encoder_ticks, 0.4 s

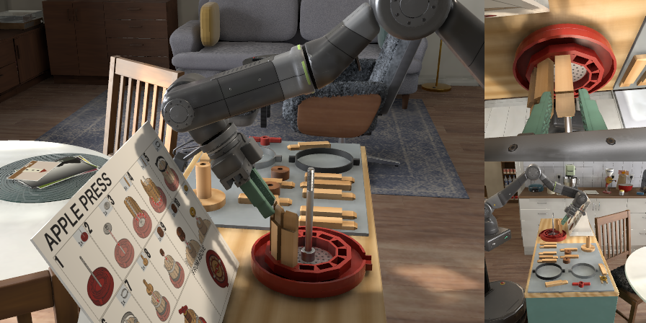R joints -32 62 46 3 106 4, 559 251 118, -51 -27 -82, 47 -88 0, 33. Torso joints 506. Base. Camera 33 1027 561, 56 -75 -36, -80 -59 -1
1680,2755,2576,2079,3260,2095,33,506,0,0,2048

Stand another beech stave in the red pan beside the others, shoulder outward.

1684,2751,2548,2079,3269,2090,33,506,0,0,2048
